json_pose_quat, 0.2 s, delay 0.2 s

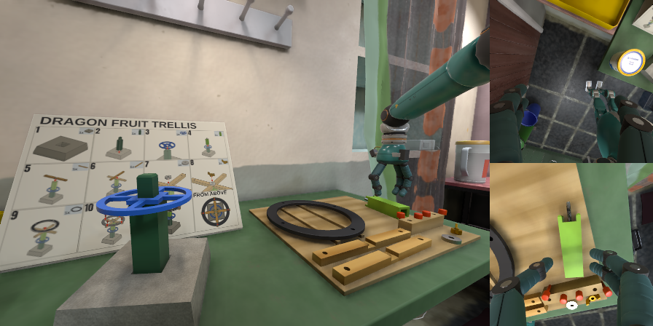R 315 -766 80, 1 1 -100, -54 -84 -2, 54, tips 0 -36 145, 12 35 147, -12 35 147. L 443 417 427, 0 0 -100, 0 -100 0, 126, tips 0 75 145, 12 -74 147, -12 -74 147. Base. Head -40 6. Camera 178 -59 228, 76 -64 -11, -64 -76 0
{"right": {"position": [0.315, -0.766, 0.080], "rotation": [0.008, -0.960, 0.280, -0.001], "gripper": 0.054, "thumb": [0.000, -0.036, 0.145], "index": [0.012, 0.035, 0.147], "middle": [-0.012, 0.035, 0.147]}, "left": {"position": [0.443, 0.417, 0.427], "rotation": [0.001, 1.000, 0.000, 0.000], "gripper": 0.126, "thumb": [0.000, 0.075, 0.145], "index": [0.012, -0.074, 0.147], "middle": [-0.012, -0.074, 0.147]}, "base": [0.000, 0.000, 0.000], "head": [-0.700, 0.105]}

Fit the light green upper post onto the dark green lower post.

{"right": {"position": [0.316, -0.769, 0.070], "rotation": [0.004, -0.963, 0.269, -0.004], "thumb": [0.000, -0.036, 0.146], "middle": [-0.012, 0.036, 0.147]}, "left": {"position": [0.443, 0.417, 0.428]}}
